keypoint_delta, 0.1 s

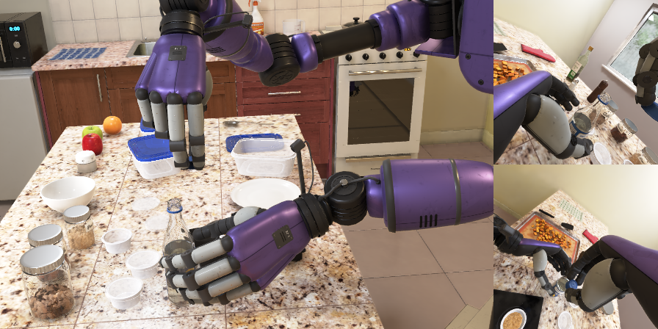R -128 440 1051, -2 100 -1, -7 -1 -100, 20, tips 27 59 216, 41 105 218, 11 105 219, -17 75 98, -39 74 89. L -144 612 962, -85 38 36, 39 0 92, 100, tips 26 -19 217, 37 -144 220, 7 -145 219, -22 -145 213, -48 -149 191. Camera 740, -2 41 91, 100 4 0

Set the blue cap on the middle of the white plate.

R515498544506500489508501518t501525492i498488496m499486494r500501499l501500500 L517493491504500506498501499t500500500i500500500m500500500r500500500l500500500
